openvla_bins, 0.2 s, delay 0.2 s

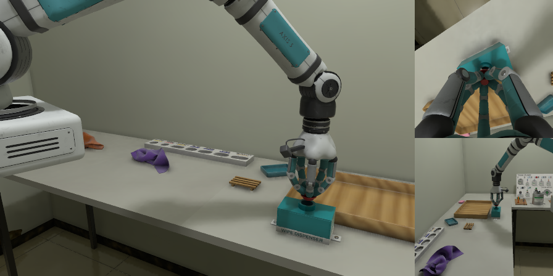R 252 126 765, 1 96 28, 34 -27 90, 12, tips 0 -14 146, 15 -5 145, 9 12 146, -8 11 144, -12 -4 146. Camera 453, -1 -96 -28

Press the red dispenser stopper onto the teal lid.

127 128 128 128 128 128 0 128 128 128 128 128 128 128 128 128 128 128 128 128 128 128
